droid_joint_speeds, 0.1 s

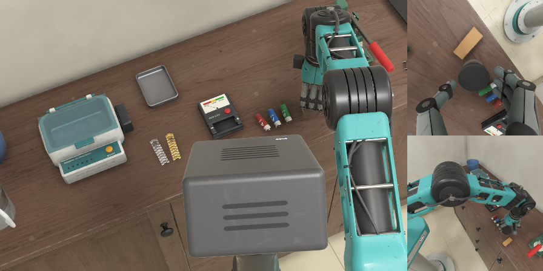R joints -26 63 59 -1 61 -160, 584 273 66, -5 -1 -100, -99 -12 5, 60, tips 0 -38 122, 19 36 123, 0 36 124, -19 36 123. Camera -247 96 1244, 46 27 -85, 39 -92 -8

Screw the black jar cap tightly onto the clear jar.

[0.00, 0.00, 0.00, 0.00, 0.00, 0.00, 0.58, 0.000, 0.036, 0.000, 0.000, -0.037, 0.000, 0.000, -0.035, 0.000, 0.000, -0.037, 0.000]
